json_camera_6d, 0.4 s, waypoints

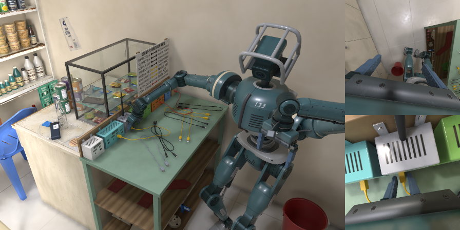R -262 73 1710, -38 65 66, 49 -46 74, 27. L 359 141 964, -2 85 53, -58 -44 69, 110. Base. Camera 1800, 2 -85 -53
{"right": {"position": [-0.262, 0.073, 1.710], "rotation": [-0.782, -0.604, 0.150, 0.494, -0.456, 0.740], "gripper": 0.027}, "left": {"position": [0.359, 0.141, 0.964], "rotation": [-0.816, 0.296, -0.496, -0.577, -0.442, 0.687], "gripper": 0.110}, "base": [0.000, 0.000, 0.000]}

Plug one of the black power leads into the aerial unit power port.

{"right": {"position": [-0.216, 0.040, 1.696], "rotation": [-0.700, -0.670, 0.248, 0.625, -0.405, 0.668], "gripper": 0.023}, "left": {"position": [0.359, 0.141, 0.964], "rotation": [-0.817, 0.296, -0.496, -0.577, -0.442, 0.687], "gripper": 0.110}, "base": [0.000, 0.000, -0.001]}
